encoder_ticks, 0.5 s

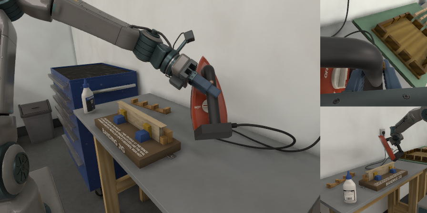R joints 112 -22 98 114 -46 33 -123, 556 -167 221, 40 -75 -53, -61 -65 46, 29. Torso joints 400. Base. Camera 158 -468 364, 56 75 -34, 80 -60 -2
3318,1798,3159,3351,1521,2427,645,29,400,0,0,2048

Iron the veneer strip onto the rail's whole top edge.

3196,1737,3134,3362,1429,2491,588,0,400,0,0,2048
